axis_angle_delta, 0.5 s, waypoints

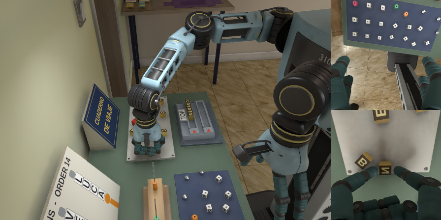R 560 -62 903, 0 0 -100, -99 17 0, 24, tips 19 -20 131, 19 20 131, -19 -19 81, -19 12 105. L 360 242 1091, 0 0 -100, 0 -100 0, 112, tips 19 66 131, 19 -66 131, -19 -66 131, -19 66 131. Base. Camera 607 480 1504, -15 -77 -62, -98 21 -3

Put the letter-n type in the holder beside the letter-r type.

right position: 0.0 0.0 -0.4; rotation: 0.69 -0.63 -0.35 0.1; gripper: 1.4; thumb: 0.0 0.5 0.0; index: 0.0 -0.5 0.0; middle: 0.0 -0.2 0.4; ring: 0.0 0.8 -1.0
left position: 0.0 0.0 0.0; rotation: 0.98 0.18 -0.04 0.1
base: 0.0 0.0 0.0
